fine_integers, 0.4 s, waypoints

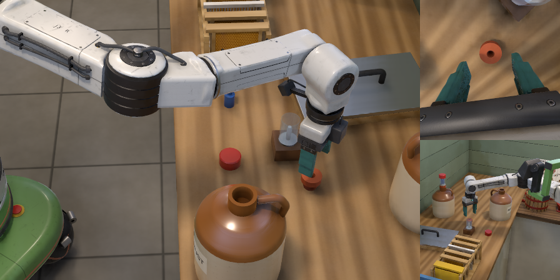R 936 248 89, 0 0 -100, 0 100 0, 64. Camera 1237 -639 1115, -36 58 -73, 84 54 1
93594,24769,8880,0,-31376,-2,6399

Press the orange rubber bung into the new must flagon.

93679,24929,6746,3,-31411,-32,6399
